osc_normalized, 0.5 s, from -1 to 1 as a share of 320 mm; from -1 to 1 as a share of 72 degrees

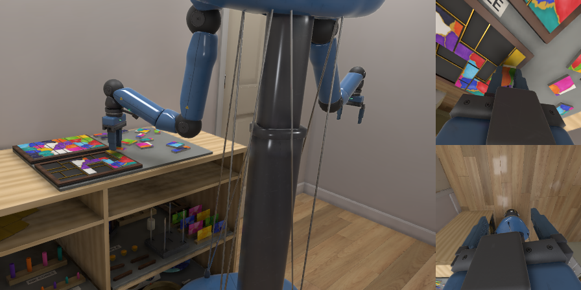R 403 -624 131, 0 0 -100, -78 -62 0, 94. L 265 505 60, 0 0 -100, 85 -52 0, 28. Base. Camera -1180 497 532, 92 -26 -30, -25 -97 6

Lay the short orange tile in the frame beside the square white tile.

[0.000, 0.000, 0.000, 0.000, 0.000, 0.000, -1.00, -0.058, 0.274, -0.011, -0.002, -0.003, -0.354, 0.54, 0.000, 0.000, 0.000]
